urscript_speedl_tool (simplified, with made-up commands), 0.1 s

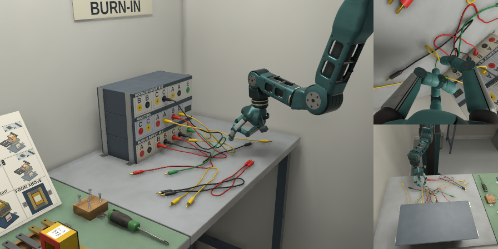R 178 520 1311, -57 81 14, -79 -59 19, 29, tips 0 30 106, 17 10 153, -17 10 153. Base. Camera 1441, 0 34 94, 100 1 0

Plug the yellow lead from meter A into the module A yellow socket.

speedl(in_tool([0.004, -0.063, 0.086, 0.00, 0.00, 0.00]), a=5)
rq_move(205)
set_thumb([0.000, 0.000, 0.000])
set_index([0.000, 0.000, 0.000])
set_middle([0.000, 0.000, 0.000])
set_base([0.000, 0.000, 0.00])
